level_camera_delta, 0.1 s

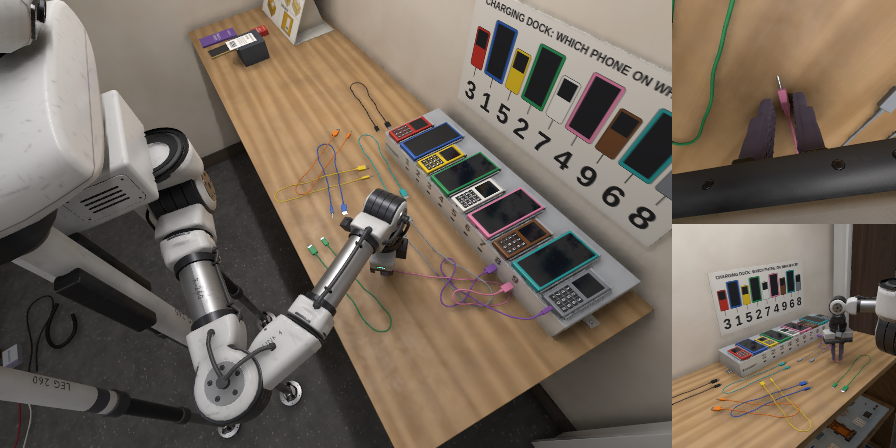R 22 714 356, 0 100 1, 23 -1 97, 19. Base. Camera 737, -11 82 56, 99 13 0

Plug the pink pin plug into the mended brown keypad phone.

R500509500500500500500 B500500500
